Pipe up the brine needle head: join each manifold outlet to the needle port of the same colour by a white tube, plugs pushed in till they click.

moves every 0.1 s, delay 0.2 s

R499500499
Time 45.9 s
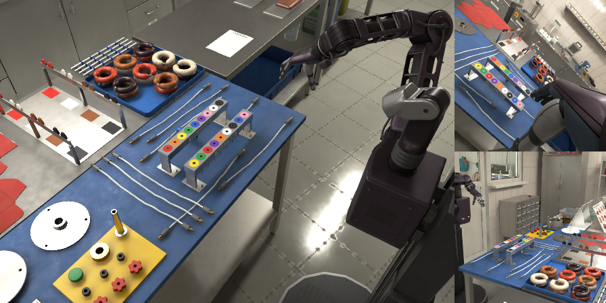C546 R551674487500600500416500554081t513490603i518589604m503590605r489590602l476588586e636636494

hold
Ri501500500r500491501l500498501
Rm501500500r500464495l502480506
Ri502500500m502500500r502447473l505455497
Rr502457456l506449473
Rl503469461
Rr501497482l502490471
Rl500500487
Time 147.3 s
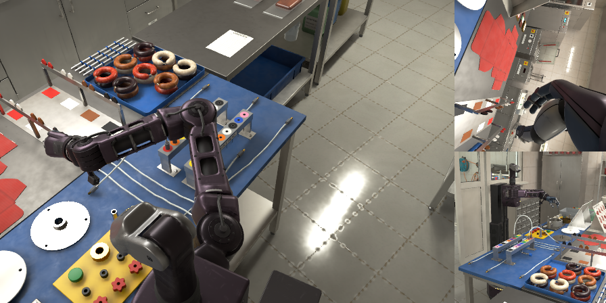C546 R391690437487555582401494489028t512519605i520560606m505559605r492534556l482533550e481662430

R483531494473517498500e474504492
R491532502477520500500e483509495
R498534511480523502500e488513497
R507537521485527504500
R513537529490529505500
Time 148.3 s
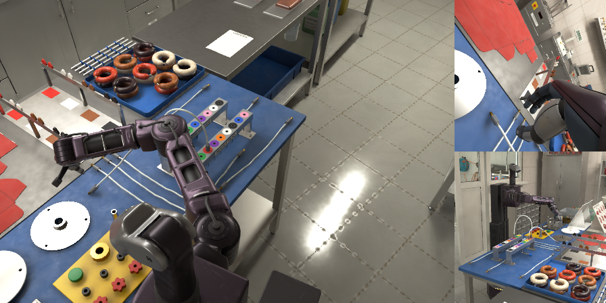C546 R390725446522595524421502561028t512519605i520560606m505559605r492534556l482533550e466673427

R516527526499523504500
R512519517500516503500e498507498
R508511510500510502500
R504504504500505502500
hold
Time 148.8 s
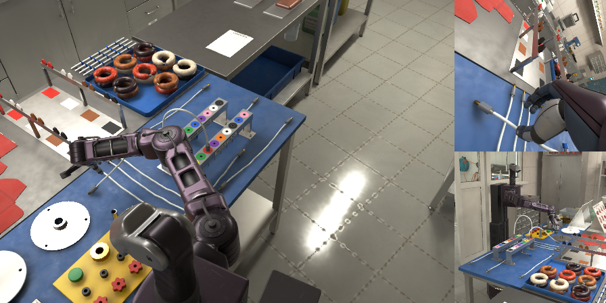C546 R398740461522597511453500588028t512519605i520560606m505559605r492534556l482533550e465681426

hold
hold
R494505495502500497500
R486512492503500494500
R475522487504499490500
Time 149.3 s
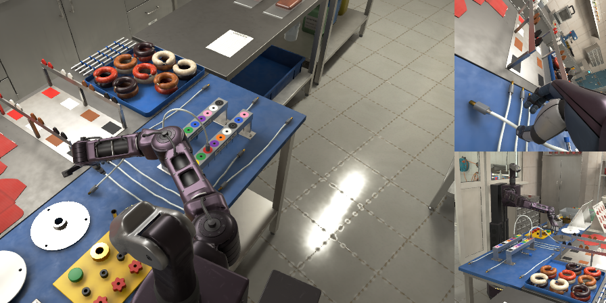C546 R399742462520597510458500591028t512519605i520560606m505559605r492534556l482533550e465681426

R470527485505499488500
R475530485505500490500
R483530489504500494500
R495527495
R502522500
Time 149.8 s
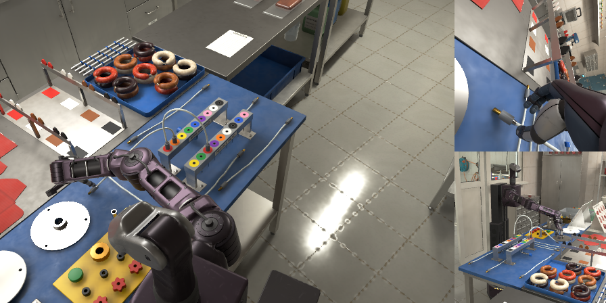C546 R388753457535592516457501590028t512519605i520560606m505559605r492534556l482533550e447688414

R505516501
R504510501
R502505500
R501501499
hold
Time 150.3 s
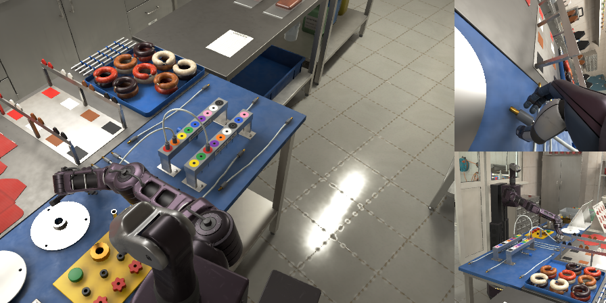C546 R388762457536592517457500590028t512519605i520560606m505559605r492534556l482533550e443695408

Rt500506500i500494500m500495500
hold
Rt500505500i500493500m500495500
Rt500505500i500493500m500495500
Rt500505500i500494500m500495500
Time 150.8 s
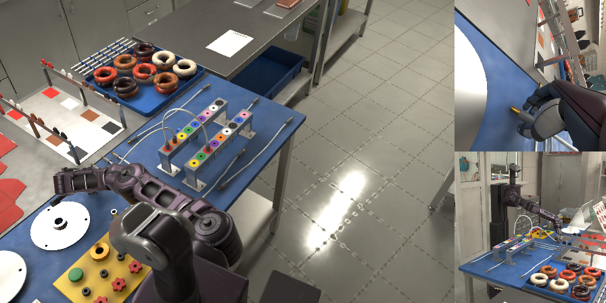C546 R388763457536592517457500590019t512524605i520555606m505555605r492534556l482533550e443696408

Rt500503500i500495500m500495500
Ri499497499m500499499
Rt501512496i498493497m500496497r500500499l500500499
Rt503522492i498489496m500492496r500500497l501500498
Rt504527488i498486494m499489495
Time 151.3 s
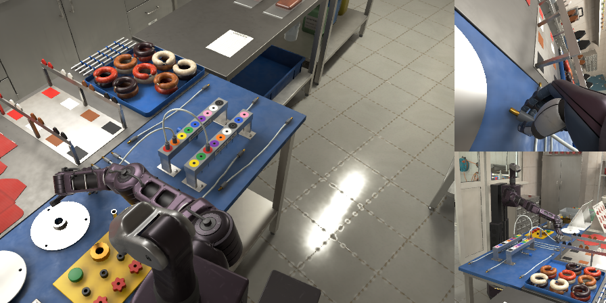C546 R388762457536592517457500590013t512525605i520550606m505551605r492534556l482533550e443696408

Rl501500498
Ri496485494m499488494r500500498l501500498
Rr500500498
Rt504525490r500500498l500500498
hold
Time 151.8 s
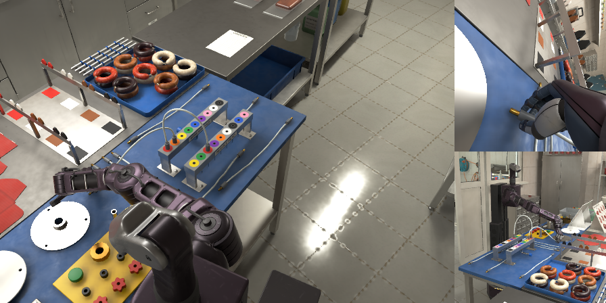C546 R388762457536592517457500590010t512528604i520550606m505551605r492534552l483533547e443696408

Rm499488495r500500498l500500498
R501497499
R501494499
R501489499t504525489r500501498l500501499
R501482499
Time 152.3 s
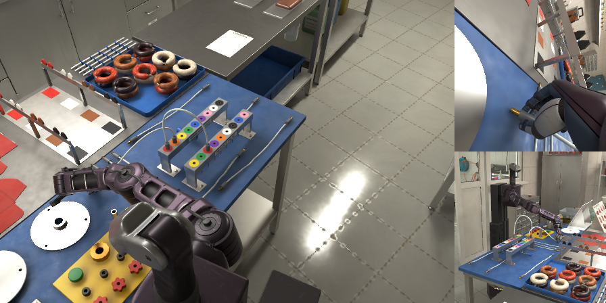C546 R388762457536592517457500590010t512528604i519550606m504550605r492533549l482533545e443696408

R501473499501498499500
R503463500501494499500e516474521
R505454501502489500500e525467527
R509445502502483500500
R511438504503478500500
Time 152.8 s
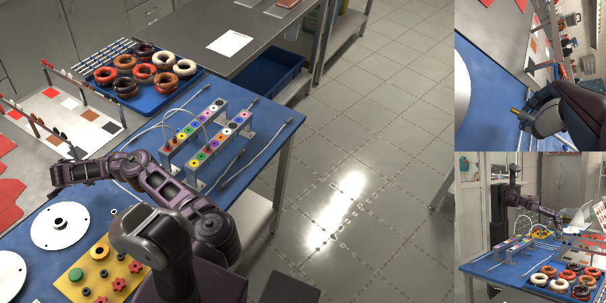C546 R389751458536591520453499588010t512528604i519550606m504550605r492534548l482534544e447689414

R514433505504473501500
R515430506504470501500
R516428506504468502500e554470519
R515430506504468502500e549474513
R514433506504470502500e545479508
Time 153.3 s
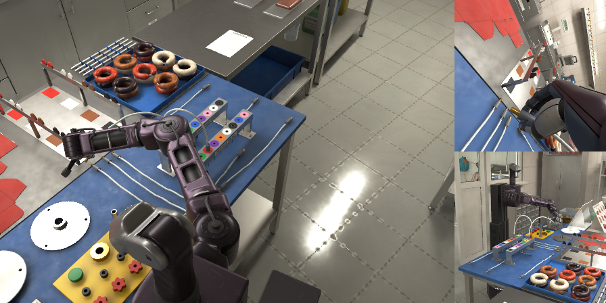C546 R394720461522590538421494562010t512528604i519550606m504550605r492534548l482534544e468673428

R513440506503473502500t502525490m501489495r500501499l500501499e538484504
R512447505502476503500
R509458504502481502500
R506471502502488501500
R503484501501493501500
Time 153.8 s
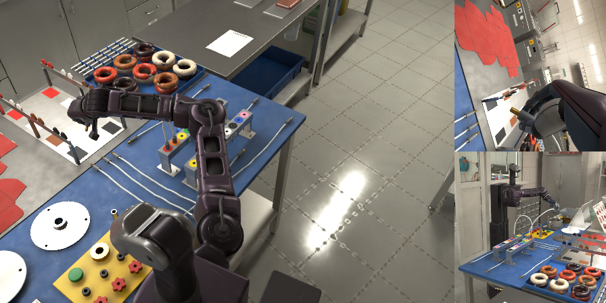C546 R400691464499588547403488520010t511528604i519550606m505550605r492535547l482535543e488663431

hold
R500498499500499500500
hold
hold
hold
B498498501
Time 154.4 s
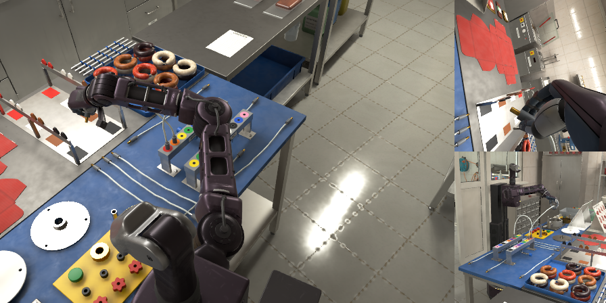C546 R401686465493588548402487511010t511528605i519550606m505550605r492535547l482535543e491662432

B496496503
B493493506
B490489508
B486485510
R502499499 B483482512
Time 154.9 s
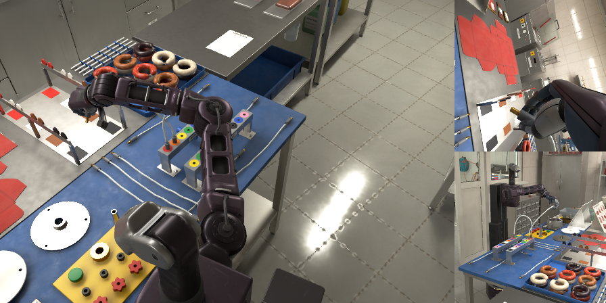C546 R401686465493588548401487510010t511528605i519550606m505550605r492535547l482535543e492662432

B480480514
B478477516
B475474519
B472471521
B469468523
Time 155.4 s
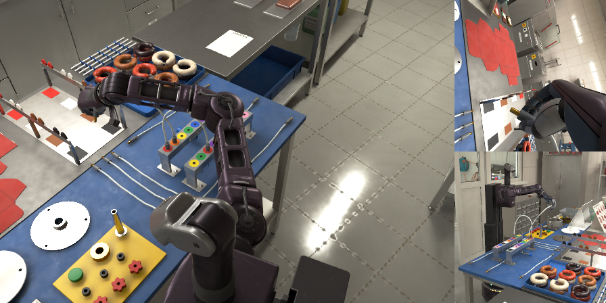C546 R407686466491588547401487505010t511528605i519550606m505550605r492535547l482535543e499662437

B467465525
B465462527
B462460529
B460458530
B458455532
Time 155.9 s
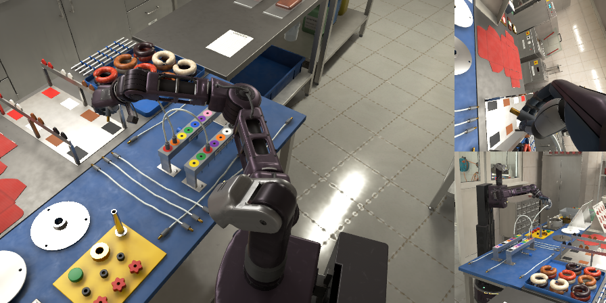C546 R416686467487588546401487497010t511528605i519550606m505550605r492535547l482535543e509662445

B456452533
B455451534
B453450535
B452448537
Rt504525489i499486494m499488494r499501500l500501500 B450446538
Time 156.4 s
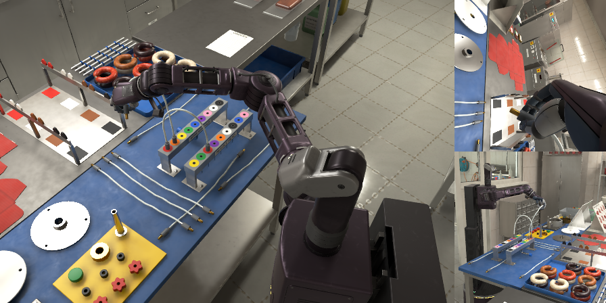C546 R429686470481588544402487485010t511528605i519550606m505550605r492535547l482535543e523662459

B449445539
B448444539
Ri497488496 B448443540
B447442540
B446442541
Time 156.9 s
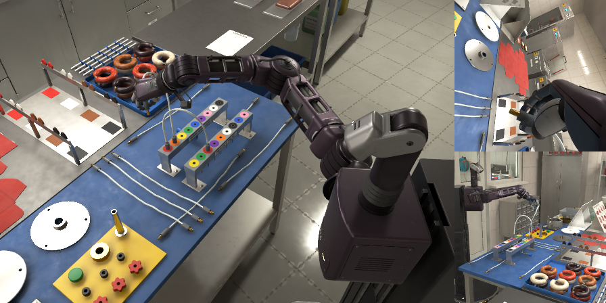C546 R443686474475588541405487472010t511527604i522549605m505550605r491536547l482536543e537662477

B445440542
B446440542
B446440541
B446441541
B446442541
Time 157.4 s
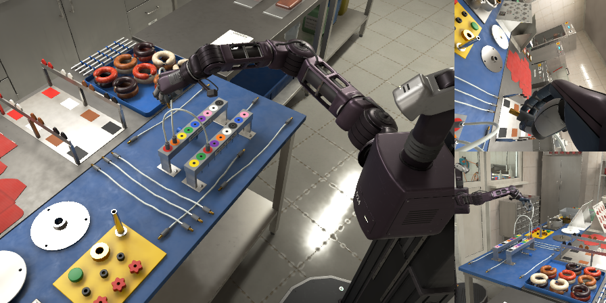C546 R457685482469588537410487458010t511528604i521549606m505551605r491536547l481536543e550662498

Rt505525490i497487495 B446442542
B447443540
B448444539
B449445538
B451446538
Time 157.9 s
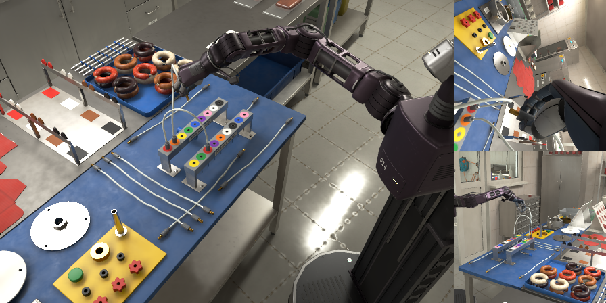C546 R469685491464588533417487445010t512527605i522549606m505550605r491536547l481536543e559662521

B452447537
B454450536
B454451535
Rt505526489 B456453533
B458455531
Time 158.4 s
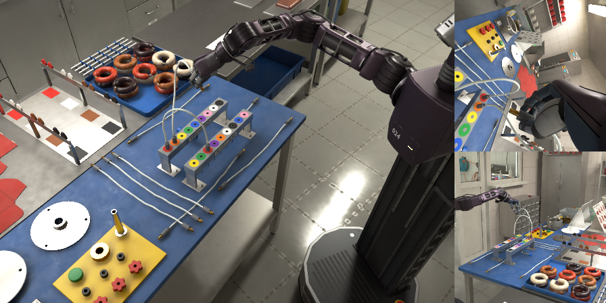C546 R479686501460588527425487435010t512527605i522549606m505550605r491536547l481536543e565662543

B460457530
B462460529
B465463527
B467465525
B470468522
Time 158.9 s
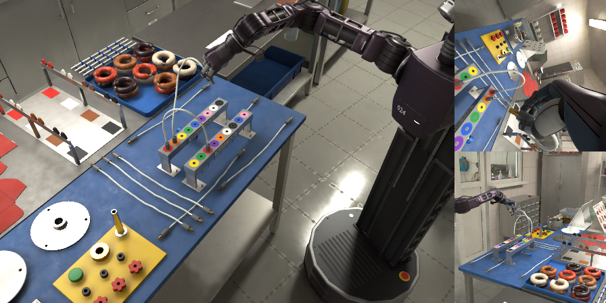C546 R487686510458588523433487427010t512527605i522549606m505550605r491536547l481536543e567662561

B472471520
B475474518
B478477517
B481480515
Rt506526489i496486494 B483483513
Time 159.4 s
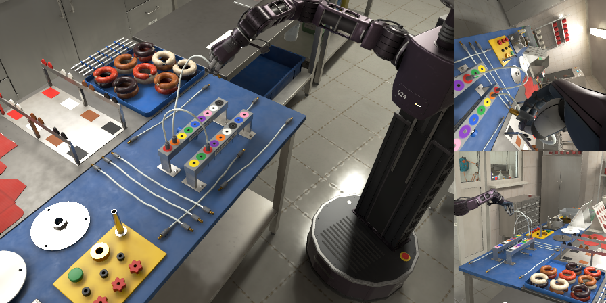C546 R491685517456588520439487422010t512527605i522549606m505550605r491536547l481536543e567662575

B486486510
B490490507
B493493505
B496496503
hold
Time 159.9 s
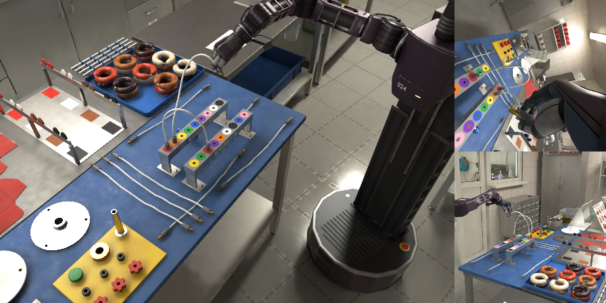C546 R493685521455588518442487420010t513527605i522549606m505550605r491536547l481536543e567662582

hold
hold
R503500495501499501500
R506501489502497503500
R510503478503494506500
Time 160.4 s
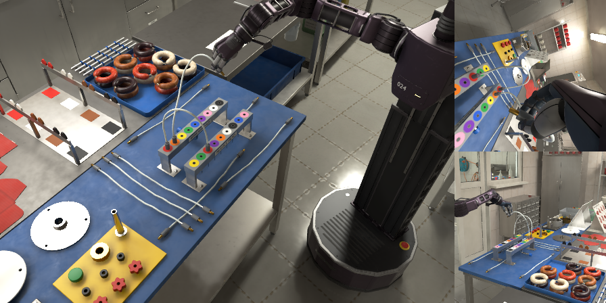C546 R493686521455588518442487420010t513527605i522549606m505550605r491536547l481536543e567662583

R512505468505492508500
R514508456509493511500
R513511449512496514500
R511515447516501515500
R507519453517505515500e486499448
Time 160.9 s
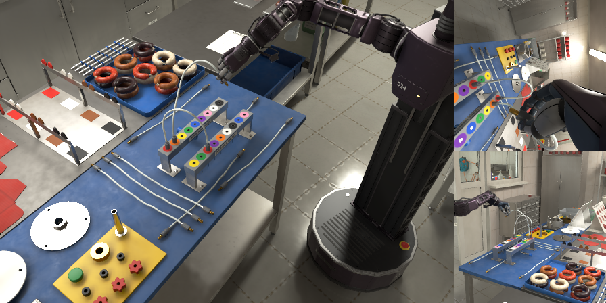C546 R497688507443580521451488414010t513527605i522549606m505550605r491536547l481536543e565662578

R505525464518507516500e489503450
R505530476517505517500e493508461
R508537491515502517500
R510541501513498517500
R511544507511495516500
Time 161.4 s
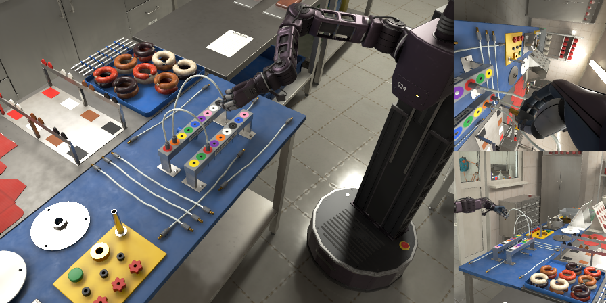C546 R499699490428553544447499415010t513527605i522549606m505550605r491536547l481536543e559663556

R509543509509494514500
R506541509507495512500
R504537508505497509500e500519498
R501529505503498505500e500514496
R500521503501499502500
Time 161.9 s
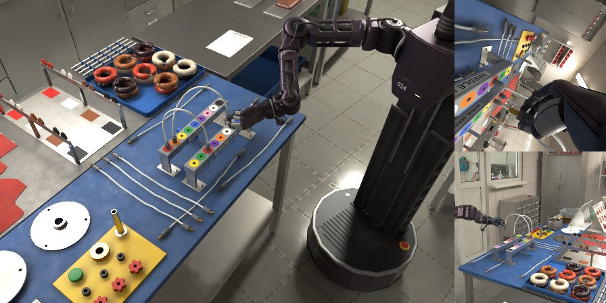C546 R502718493415528545453500412010t513527605i522549606m505550605r491536547l481536543e558675555

R499513501
R500507501
R500503500
hold
hold
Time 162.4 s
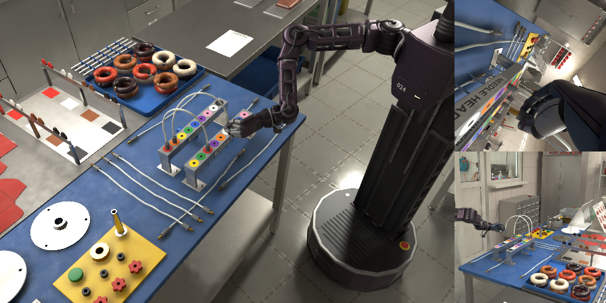C546 R502727494414524544454500411010t513527605i522549606m505550605r491536547l481536543e558680553

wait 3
R502498500
hold
hold
Rt504526489i495485494m499489495
hold
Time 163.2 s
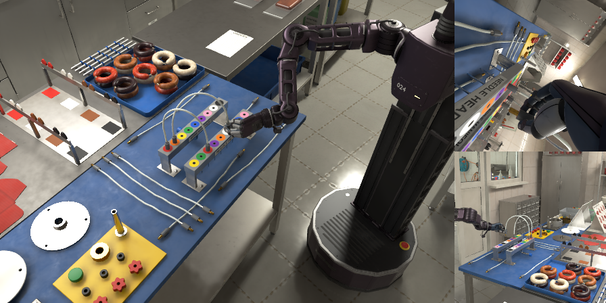C546 R502727494414525544454500411010t513527605i522549606m505550605r491536547l481536543e558680553

hold
hold
hold
R498502502
R493505505500500499500
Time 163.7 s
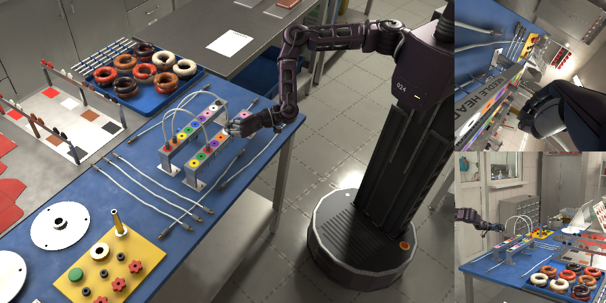C546 R502727494414525544454500411010t513527605i519550606m505550605r491536547l481536543e558680553

R487509508499500498500
R484512510499500498500
R488514508499500498500
R494514504
R499512501
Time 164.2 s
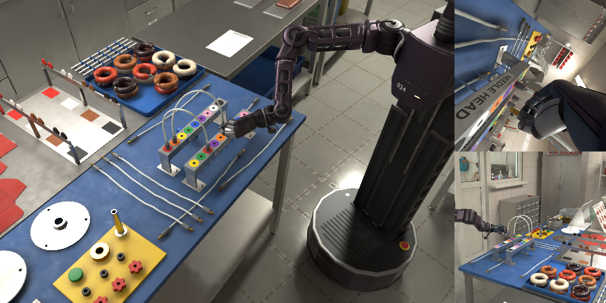C546 R496731498414527544454501411010t513527605i519550606m505549605r491536547l481536543e559682554

R501511500t503526489m500490495
R501507500
R501504499
hold
hold
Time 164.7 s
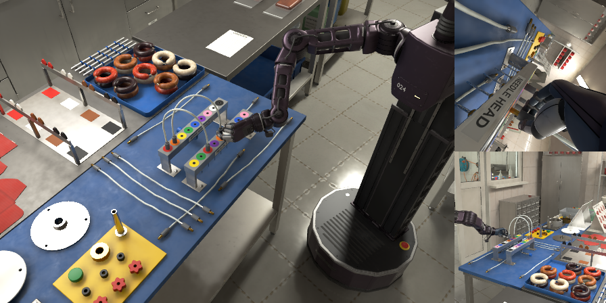C546 R495736498415528544454501411010t513527605i519550606m505550605r491536547l481536543e559685554

hold
hold
R501502501t504529486i498483492m499488494
R502504501t505535481i497480490m499485492
R502507501t505536480i495480490
R502509502m497484491
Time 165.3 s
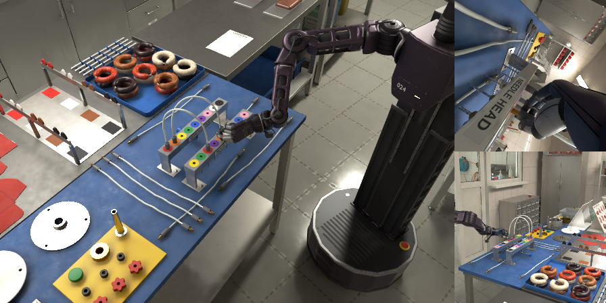C546 R495737498414528544455500411010t513527605i522549606m506550605r491536547l481536543e559685553

R501510503
R502511504
Rt509534481m495482491
R502509504
Rt509534481i494481491m496482491
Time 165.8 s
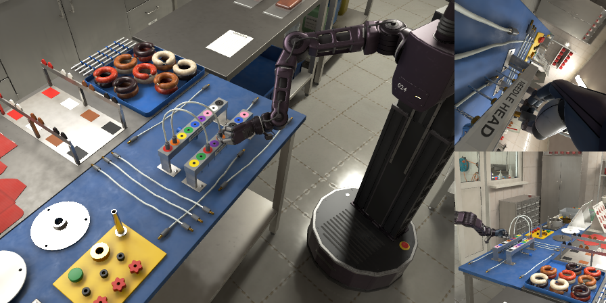C546 R495738497414527543455499411008t508529604i522549605m509551605r491536547l481536543e559687553

hold
hold
R501503504
R501499503e499494500
R501493503i497479490m496481489
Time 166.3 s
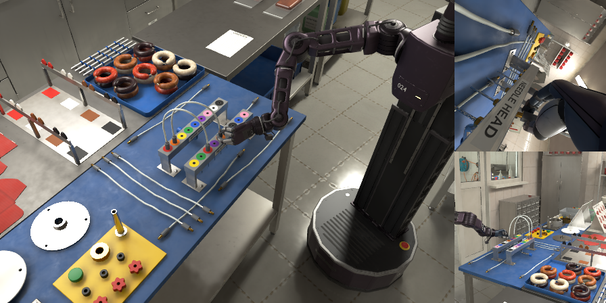C546 R495739498414527543455499411008t506530603i519550606m508551606r491536547l481536543e559687553

R502488502
R501485502
R502487500
hold
hold
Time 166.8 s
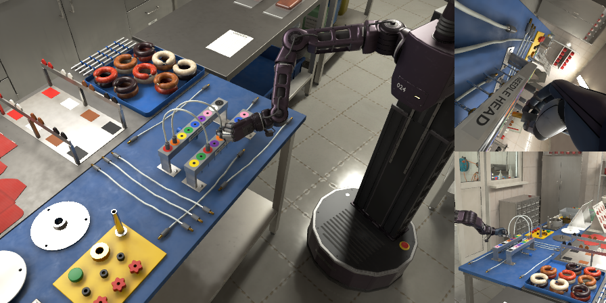C546 R495735499415528544454501411008t505530603i519550606m502551605r491536547l481536543e559684554

R501499499t511529485i498480491m502483490
Rt510522491i498484494m503486493
Ri499484493
Ri500485494m497487494
Rt510524490i499487494
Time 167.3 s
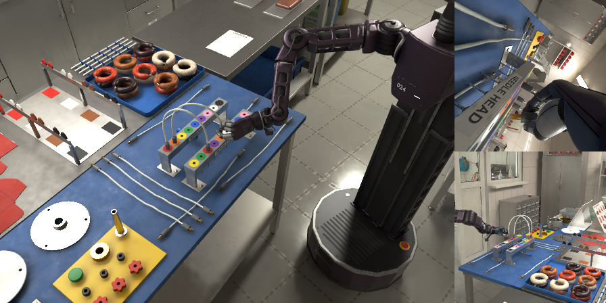C546 R495734498415528544454501411007t505530603i518548605m508551605r491536547l481536543e559683554

hold
Rt510525490i496486495m500487494
R502500500497500499500
R502500500493500497500
R503502500487500495500
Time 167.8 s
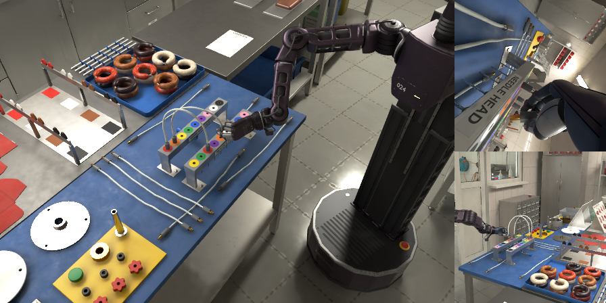C546 R495734498415528544454501411004t505531603i521548606m505549605r491536547l481536543e559683554

R503503500482500493500t505509497i499493498m499495498
R503504500484500494500
R502504500490500496500t505510496
R502505500496500498500t505512496m500495498
hold
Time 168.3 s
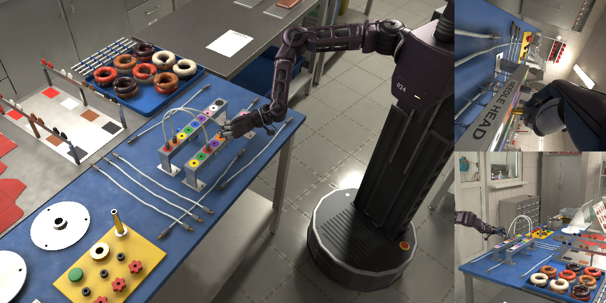C546 R496736498418544536454485413000t509536602i520543605m504545604r491536547l481536543e559685558

R501502500499500500500
hold
Rt505513495i497491497m500493497
Rt506516493i496489496m500492496
Rt507520490i496487494m499490494
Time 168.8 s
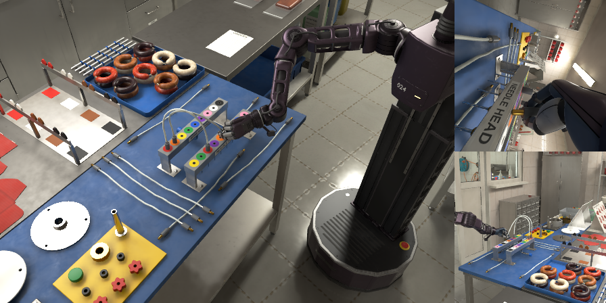C546 R496737498418546535454483413000t509537602i521544605m505545604r491536547l481536543e559686559

Rt507524487i496484492m499488493
Rt508527484i496483491m499487492
R501498500t509528483m501487492
R501494500t509528483i496484492
R501492499i496483491m500486491
